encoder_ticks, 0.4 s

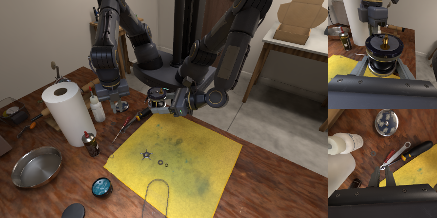R joints -32 57 0 61 -17 75 -16, 536 66 98, 0 0 -100, -82 58 0, 13. L joints 33 24 5 110 55 66 43, 445 200 126, 30 -89 -34, -95 -32 0, 69. Torso joints 529. Base. Camera 863 514 594, -60 -41 -69, -56 83 0
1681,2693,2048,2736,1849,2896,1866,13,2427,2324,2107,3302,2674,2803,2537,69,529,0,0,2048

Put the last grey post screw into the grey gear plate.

1702,2720,2044,2744,1844,2855,1854,13,2427,2324,2107,3302,2675,2805,2536,59,529,0,0,2048
